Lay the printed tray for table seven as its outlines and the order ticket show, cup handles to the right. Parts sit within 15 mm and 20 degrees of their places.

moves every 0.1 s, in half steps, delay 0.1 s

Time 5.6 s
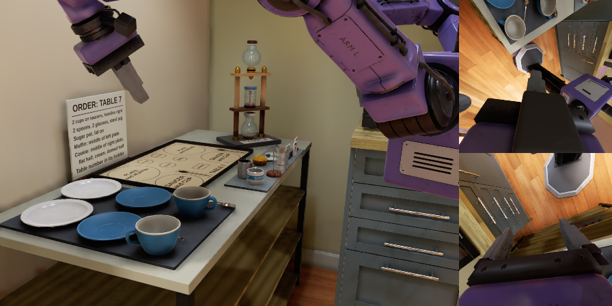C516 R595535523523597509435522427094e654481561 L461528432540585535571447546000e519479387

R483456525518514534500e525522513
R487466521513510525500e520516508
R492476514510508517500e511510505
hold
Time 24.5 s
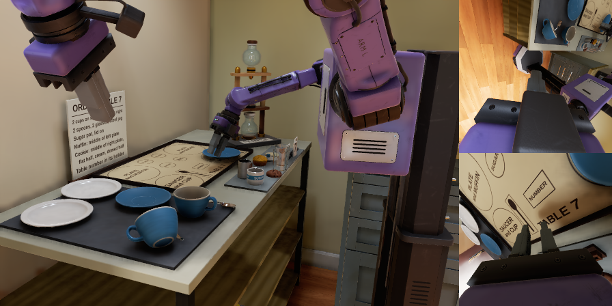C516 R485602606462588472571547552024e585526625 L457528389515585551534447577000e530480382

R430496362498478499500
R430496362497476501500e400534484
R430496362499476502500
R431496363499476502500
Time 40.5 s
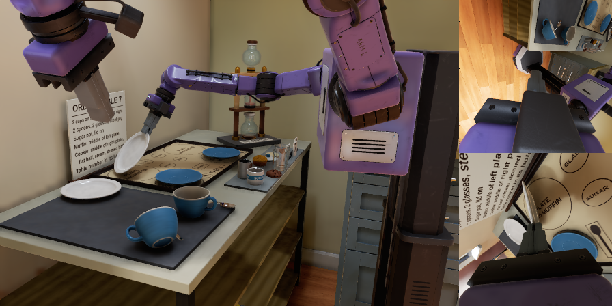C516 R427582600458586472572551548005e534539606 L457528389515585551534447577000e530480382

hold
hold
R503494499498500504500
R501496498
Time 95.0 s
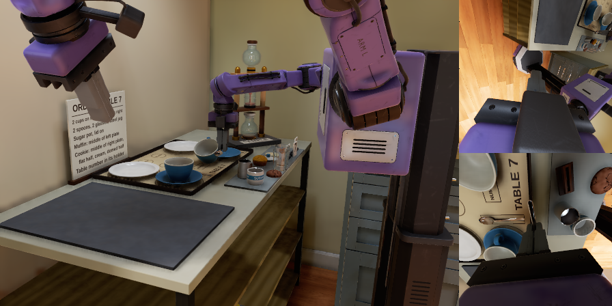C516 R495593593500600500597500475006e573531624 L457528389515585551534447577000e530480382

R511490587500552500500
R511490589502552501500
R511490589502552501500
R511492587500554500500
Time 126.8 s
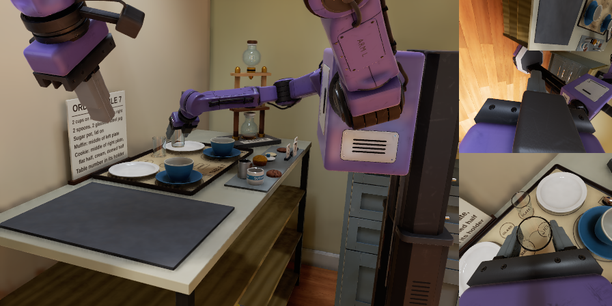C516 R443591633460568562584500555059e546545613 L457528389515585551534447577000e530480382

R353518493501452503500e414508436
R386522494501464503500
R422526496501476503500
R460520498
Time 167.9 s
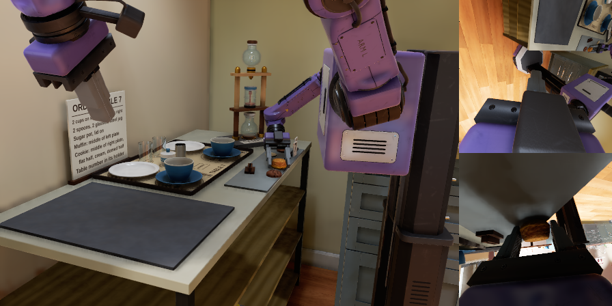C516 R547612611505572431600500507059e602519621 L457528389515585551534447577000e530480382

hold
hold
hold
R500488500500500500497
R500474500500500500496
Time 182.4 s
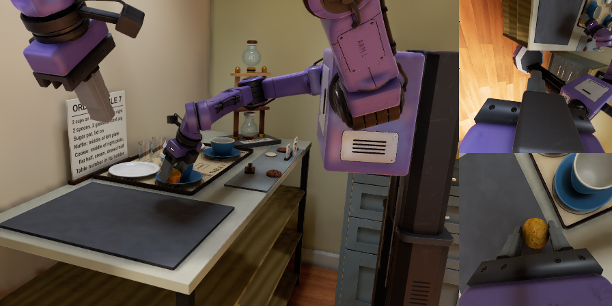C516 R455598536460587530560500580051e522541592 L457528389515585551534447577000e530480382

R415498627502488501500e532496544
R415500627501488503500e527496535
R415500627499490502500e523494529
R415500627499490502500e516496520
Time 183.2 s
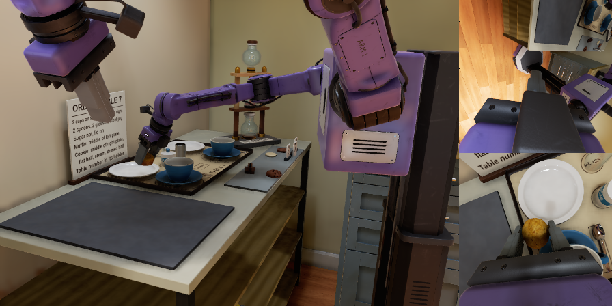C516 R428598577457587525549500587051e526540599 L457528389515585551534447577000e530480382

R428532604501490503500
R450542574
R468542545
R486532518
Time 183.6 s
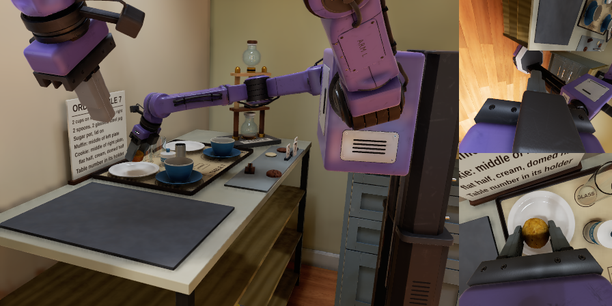C516 R417603593456587522545500589051e523542594 L457528389515585551534447577000e530480382

hold
hold
hold
hold
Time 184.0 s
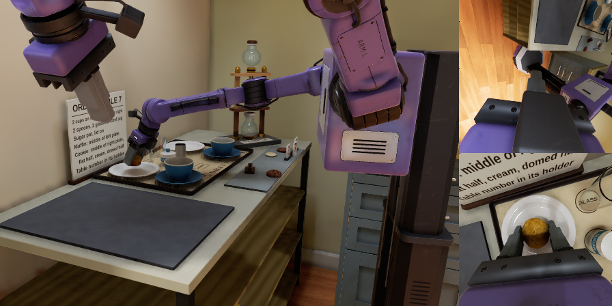C516 R416606595455587523545500589051e522542592 L457528389515585551534447577000e530480382

R500516500
R500530500
R500538500
R501532498500498500517
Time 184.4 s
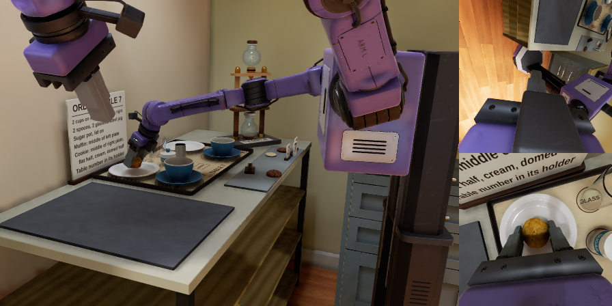C516 R416608595455587523545500589051e522543592 L457528389515585551534447577000e530480382

hold
hold
hold
hold
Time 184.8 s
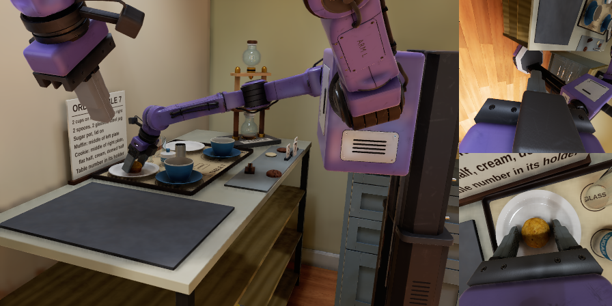C516 R416612595455587522544500590068e522544591 L457528389515585551534447577000e530480382

hold
R503490499
R507474499498502499500e509496515
R519440497496506498500e517482533
R537414500495512496500e526472548
R564416518492524492500
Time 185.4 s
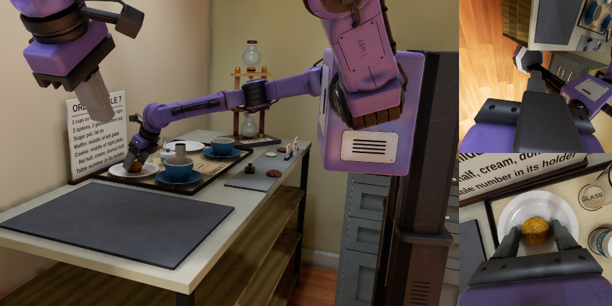C516 R417607594456587522545500589068e524542595 L457528389515585551534447577000e530480382

R590438540489536489500
R607466560488544486500
R616482570489548485504e564482566
R617490573490550483500e565486557
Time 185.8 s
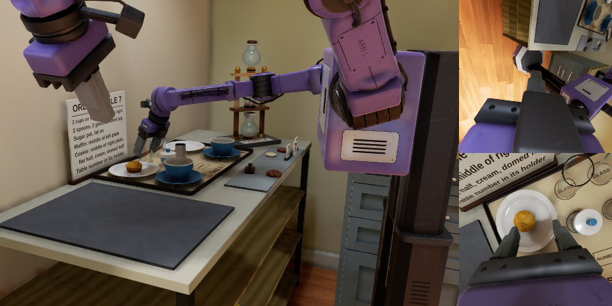C516 R429597599463590524559502581068e530538603 L457528389515584551534447577000e530480382

R619492573492552484500e565484553
R620492572494552484500e566482549
R619492573495552485500e568482546
R619492573497552486500
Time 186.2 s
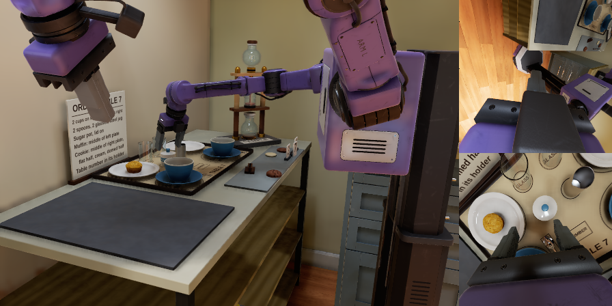C516 R447595610478593528578500562072e541536613 L457528389515584551534447577000e530480382

R619492573497552486500
R619492573499552487500
R620492572502552486500
R620490572505552487500
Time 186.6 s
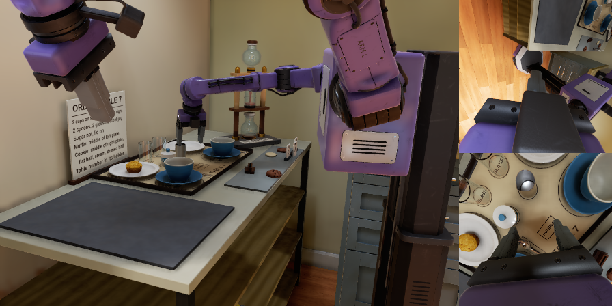C516 R466594621492595531592495538072e553532619 L457528389515585551534447577000e530480382

R620490572507552488500
R619490573509552489500
R619490573510552487500
R619490573512552488500
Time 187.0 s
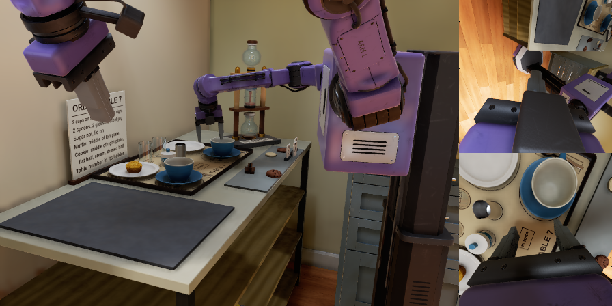C516 R487592634509594534599488507072e566529623 L457528389515585551534447577000e530480382

R618490571514552488500
R618488571517552490500
R618488571519550491500
R617488573521548491500
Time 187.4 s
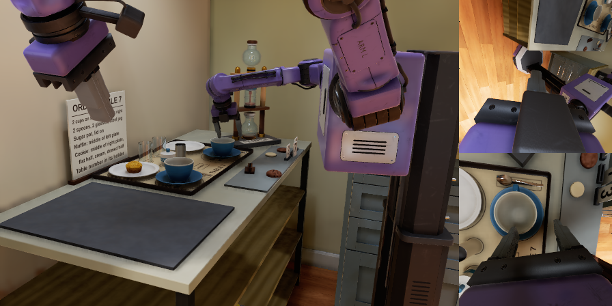C516 R506591645524590536596483478072e577527625 L457528389515585551534447577000e530480382

R617488573522548490500
R617488573524546490500
R618488571525546491500
R618488571527544492500e555490497
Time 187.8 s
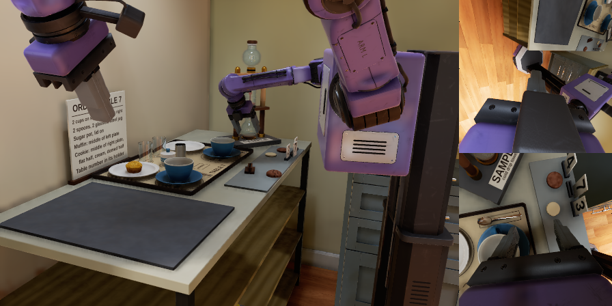C516 R525589657538584539586483452072e586526625 L457528389515585551534447577000e530480382

R616490570529544493500e550488495
R614500569529542493500e539486495 Le501498498
R609516567532542492500
R595544557531538493500
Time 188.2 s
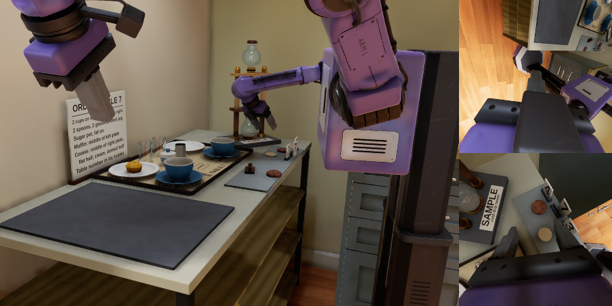C516 R543588668551576540571489430072e594524624 L457528389515585551535447577000e530480382

R574568546528534494500
R550572530521524496500
R527558518514514497500
R512532507
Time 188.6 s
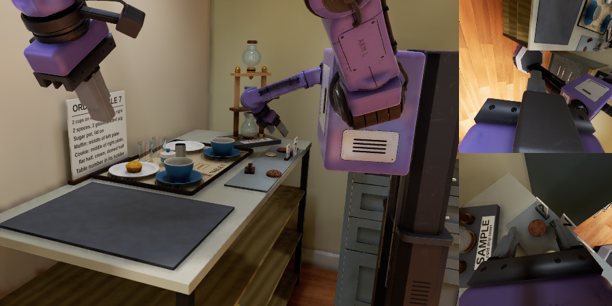C516 R555597675561568541557498418072e592525624 L457528389515585551534447577000e530480382

hold
hold
hold
hold
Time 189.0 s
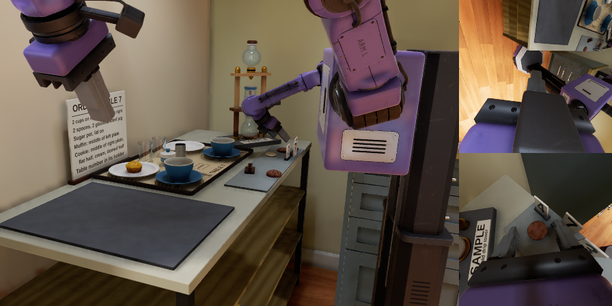C516 R556600676562567541555500417072e591525624 L457528389515585551534447577000e530480382

hold
hold
R504514506500512500497
R510530513500524500496
R517550516500534500500
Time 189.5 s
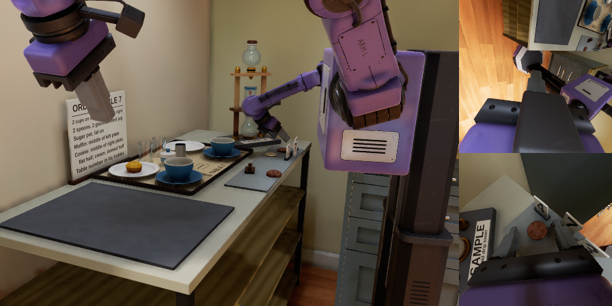C516 R557602676564567538551500414068e589526624 L457528389515585551535447577000e530480382

R522560516500536500497
R521556511500528500500
R519544506500516500497
R512524503
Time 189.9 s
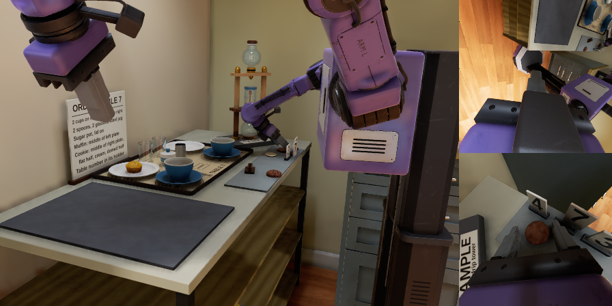C516 R560610678569567527537500407062e583529625 L457528389515585551534447577000e530480382

hold
hold
R500502500500500500497
hold
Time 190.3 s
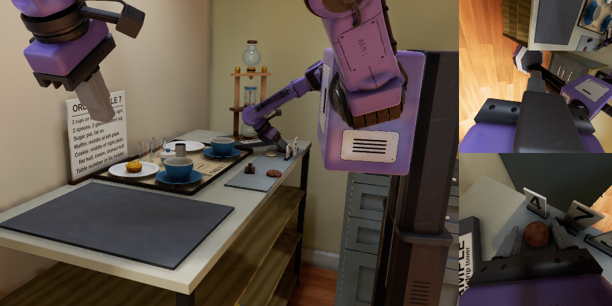C516 R561612679569567526536500407059e581530625 L457528389515585551534447577000e530480382

R500500500500500500497
hold
R500500500500500500497
hold
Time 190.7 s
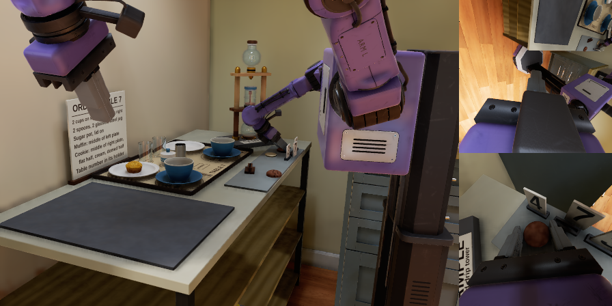C516 R561612679569567526536500407054e581530625 L457528389515585551534447577000e530480382

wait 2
R500490500
R500474500
R500440500500496500500
R495410502500488500500
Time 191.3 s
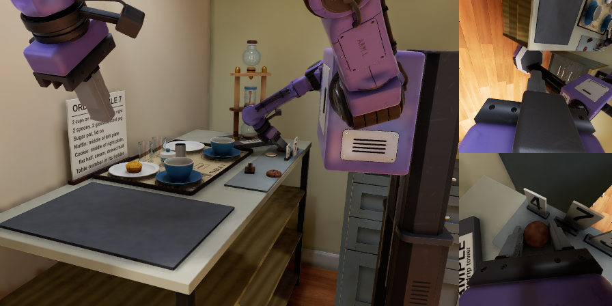C516 R561610679570567526536500407054e583529625 L457528389515585551534447577000e530480382

R474398504500474500500
R448404506500462500500
R417430507500452500500
R397456507500448500500
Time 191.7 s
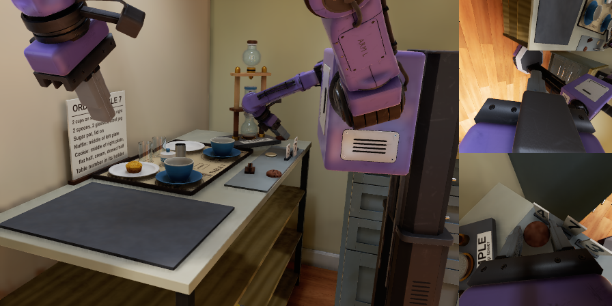C516 R558597679566567534546500411054e589526624 L457528389515585551535447577000e530480382

R385478506501448498500
R378488506503448499500
R377492505502448501500
R377494505502446501500
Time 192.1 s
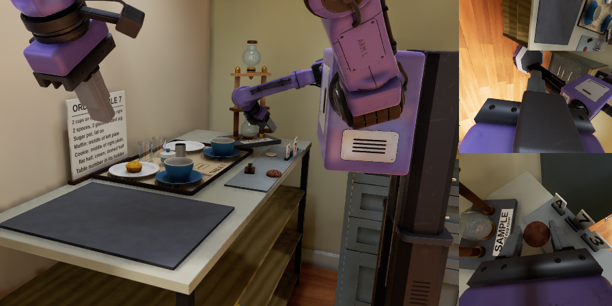C516 R538591680552567553571500430054e583527625 L457528389515585551534447577000e530480382

R377494503500446500500
R377494503500446500500e457514495
R376494502500446500500
R377494503500446500500
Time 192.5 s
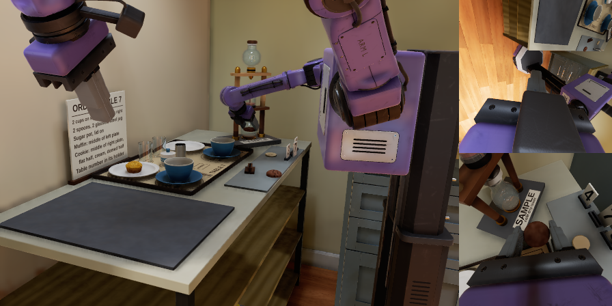C516 R521590681537567564587500451054e578528625 L457528389515585551534447577000e530480382

R376494502500446500500
R376494502501448503500
R374494500501446503500
R374494500501446503500
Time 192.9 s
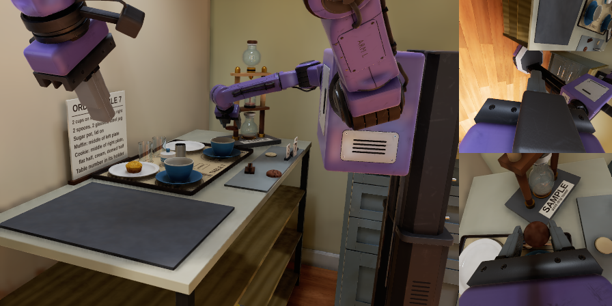C516 R501589682517567572597499478054e570529624 L457528389515585551534447577000e530480382

R375494498500446500500e454510490
R375494498500446500500e451512488
R375498498500446500500e450514486
R376506496499446502500e449512483
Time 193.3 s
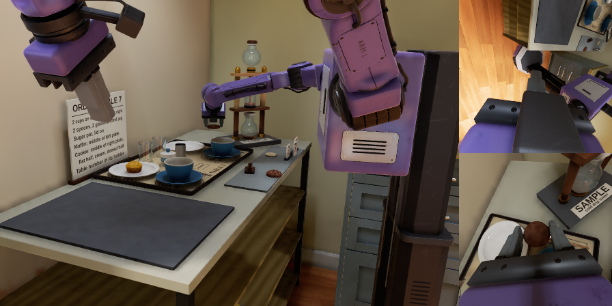C516 R478588681493567574599499510054e561531622 L457528389515585551534447577000e530480382

R382524496499446502500e446518480
R391544496501448503500
R411570495501450503500
R432588496501454503500
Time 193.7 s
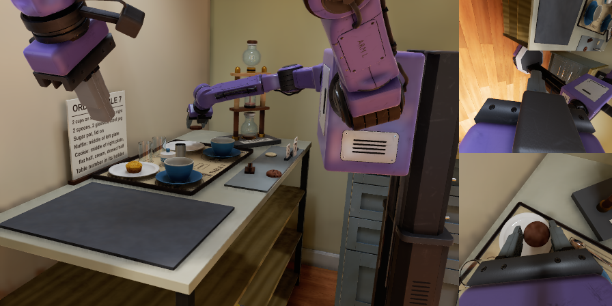C516 R460592681472567568592500538054e551534618 L457528389515585551535447577000e530480382

R456580497500466500500
R475560498500478500500
R487534499
hold
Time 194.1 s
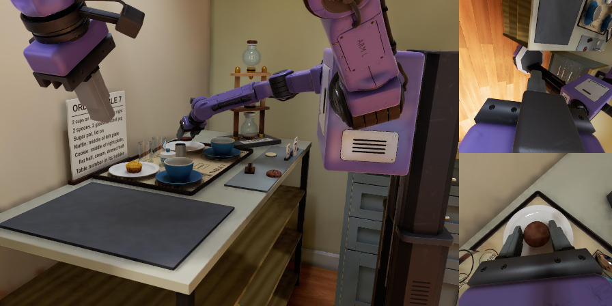C516 R452604680460567562584500555054e547539615 L457528389515585551534447577000e530480382

hold
hold
hold
hold
R502516501
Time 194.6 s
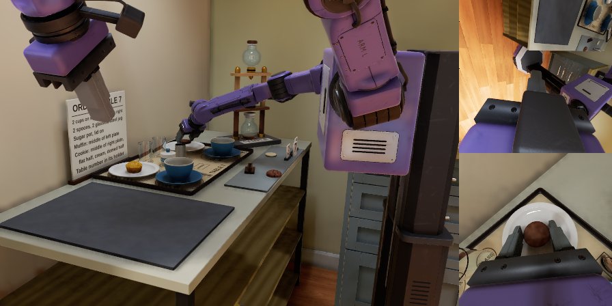C516 R452605680459567562583500555054e546539615 L457528389515585551534447577000e530480382

R500530500
R500538500
R498532499500500500512
R500520500
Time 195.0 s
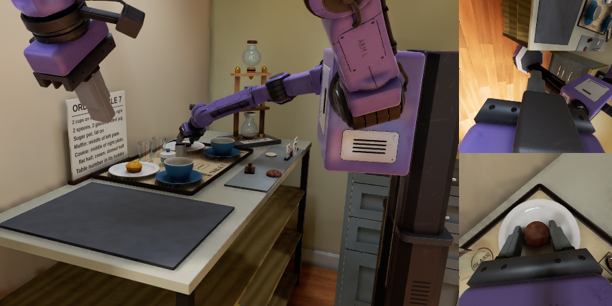C516 R452610680459567562583500555066e544541613 L457528389515585551534447577000e530480382

hold
hold
hold
hold
R506478492
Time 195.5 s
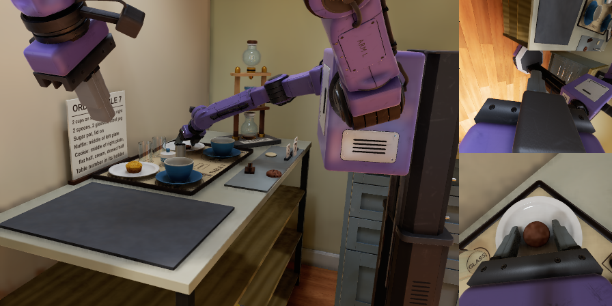C516 R452611680459567562583500555066e544542613 L457528389515585551534447577000e530480382

R511454485499502502500e540478528
R520414478496510500500
R532390476492520499500
R561392473488532497500
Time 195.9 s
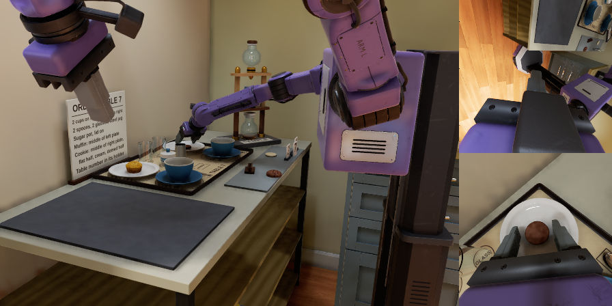C516 R454604678461568562585500553066e550537617 L457528389515585551534447577000e530480382

R597416469487540495497
R629450465489546495500
R649476465490548494500
R657494466492550494500
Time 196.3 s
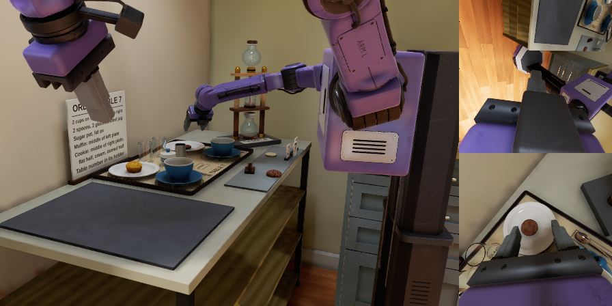C516 R465591674473572564593502537063e560531622 L457528389515584551534447577000e530480382

R660502465493550495500
R660504465495550496500
R658502464500550496500
R661502463502550494500
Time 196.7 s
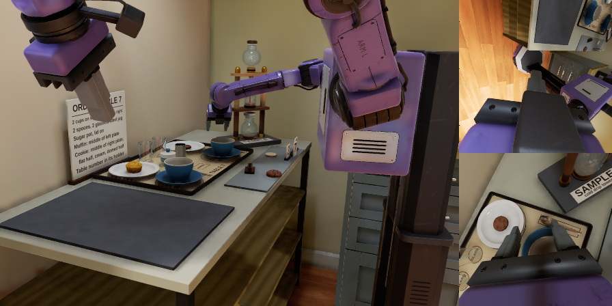C516 R493590667494575566600501508063e579527625 L457528389515585551534447577000e530480382

R661502463504550495500
R661504463506550496500e579482492 Le498500499
R660506465508550497500
R655518465510550496500
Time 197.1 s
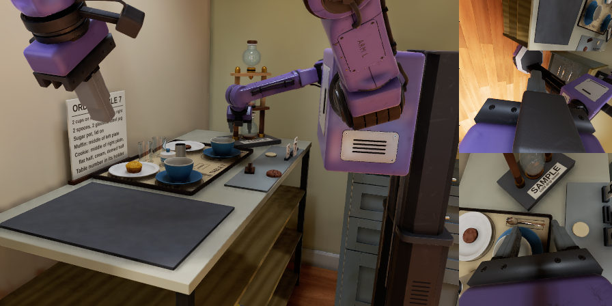C516 R515590662510573567599500485063e590526624 L457528389515585551534447577000e530480382

R643532469513546495500
R610550474512536496500
R572558484508524497500
R538546492505514498500
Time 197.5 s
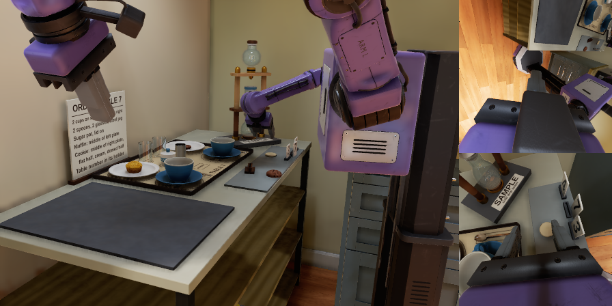C516 R540595656529568567592500460063e599523622 L457528389515585551535447577000e530480382

hold
hold
R503502499
hold
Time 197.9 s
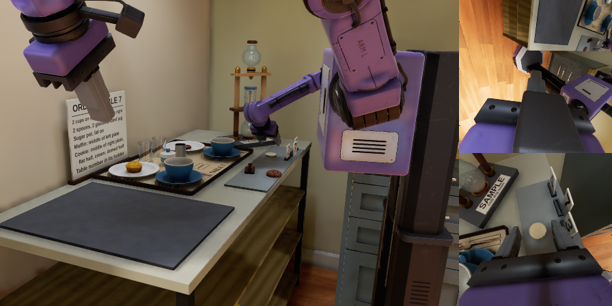C516 R543600655533567567590500456063e598523623 L457528389515585551534447577000e530480382

hold
hold
R503518508
R507536514
R511556520
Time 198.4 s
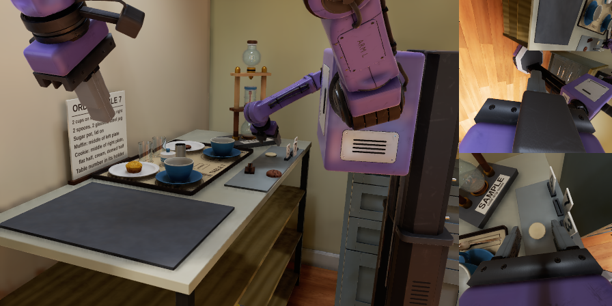C516 R543601655533567567590500456063e598523623 L457528389515585551534447577000e530480382

R512562522498500499497
R510554522500500500496
R508538516
R503520508499500502497
